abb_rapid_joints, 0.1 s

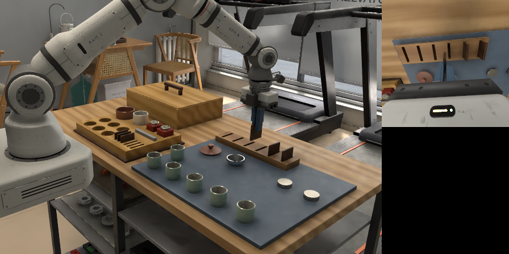R joints 24 48 77 0 55 -23, 653 -263 110, 0 0 -100, -2 -100 0, 5. Torso joints 504. Base. Camera -321 -987 554, 64 68 -35, 73 -68 2
MoveAbsJ [24.0,48.1,76.8,0.3,55.0,-22.7], vmax, fine, tool0;
g_MoveTo 4.8;
Set_torso [504.5];
Set_base [0.0,0.0,0.0];

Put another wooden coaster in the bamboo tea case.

MoveAbsJ [22.2,42.1,88.0,0.3,49.9,-21.0], vmax, fine, tool0;
g_MoveTo 0.0;
